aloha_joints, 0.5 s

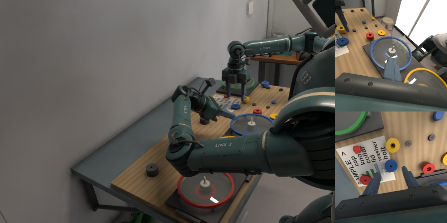R joints 77 64 -80 99 -96 89 -55, 459 -346 928, 0 1 -100, -100 1 0, 56. L joints 66 5 -71 69 -63 82 -78, 384 -133 958, -59 -59 -54, -71 71 0, 0. Torso joints 399. Base. Camera 17 674 1478, 56 -68 -48, -81 -58 -12
[1.149, 0.085, -1.243, 1.198, -1.097, 1.429, -1.363, 0.00, 1.337, 1.117, -1.388, 1.722, -1.671, 1.556, -0.961, 0.51, 0.399, 0.000, 0.000, 0.000]

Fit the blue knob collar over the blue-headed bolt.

[1.150, 0.087, -1.244, 1.201, -1.098, 1.427, -1.360, 0.00, 1.258, 1.100, -1.418, 1.696, -1.721, 1.462, -0.965, 0.51, 0.399, 0.000, 0.000, 0.000]
